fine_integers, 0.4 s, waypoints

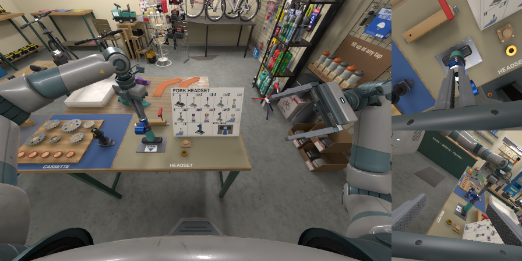R 432 -274 390, -9 96 -27, 89 19 40, 128. L 607 268 230, 1 0 -100, -33 -94 0, 8. Base. Head 0 50. Camera 134 -2 680, 64 0 -77, 0 -100 0
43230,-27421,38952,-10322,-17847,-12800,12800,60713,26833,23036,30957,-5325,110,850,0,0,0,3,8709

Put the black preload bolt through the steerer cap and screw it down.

43146,-27393,38982,-10320,-17868,-12802,12800,60485,27051,23068,24176,-20101,-81,0,-24,0,6,10,8705
